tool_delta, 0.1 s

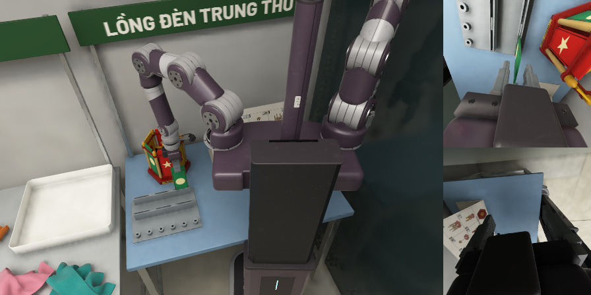R 482 761 921, 0 100 0, 34 0 -94, 94. L -239 959 898, 0 100 0, -24 1 97, 30. Base. Camera 1140, -3 69 72, 100 5 0

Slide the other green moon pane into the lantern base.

R500500500 L499500509500500500470 B500500500
